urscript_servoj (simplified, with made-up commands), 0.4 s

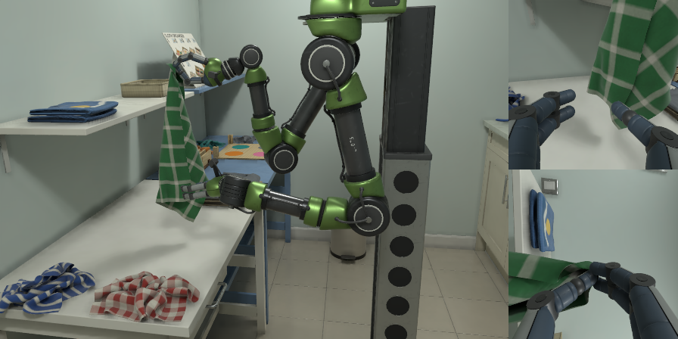R joints -22 25 146 -10 -109 -7, 567 -50 1385, 93 30 21, -24 7 97, 0, tips 0 -4 142, 12 4 144, -12 6 145. L joints -1 -22 124 73 -65 27, 496 71 1024, 91 -36 -22, -37 -93 0, 45, tips 0 32 146, 12 -31 147, -12 -31 147. Torso joints 658. Base. Camera 19 1291 1451, 22 -94 -28, -98 -22 -3
right: servoj([-0.3919, 0.4324, 2.5537, -0.1659, -1.8998, -0.1243])
right: rq_move(255)
right: set_thumb([0.000, -0.004, 0.142])
right: set_index([0.012, 0.004, 0.144])
right: set_middle([-0.012, 0.006, 0.145])
left: servoj([-0.0160, -0.3791, 2.1654, 1.2750, -1.1326, 0.4727])
left: rq_move(163)
left: set_thumb([0.000, 0.032, 0.146])
left: set_index([0.012, -0.031, 0.147])
left: set_middle([-0.012, -0.031, 0.147])
set_torso([0.658])
set_base([0.000, 0.000, 0.0000])

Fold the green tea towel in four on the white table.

right: servoj([-0.3912, 0.4338, 2.5526, -0.1653, -1.9002, -0.1250])
right: set_thumb([0.000, 0.012, 0.132])
right: set_index([0.012, -0.008, 0.137])
right: set_middle([-0.012, -0.009, 0.137])
left: servoj([-0.4589, -0.4236, 2.0994, 0.9794, -0.5292, 0.7298])
left: rq_move(162)
set_base([0.000, 0.000, 0.0002])
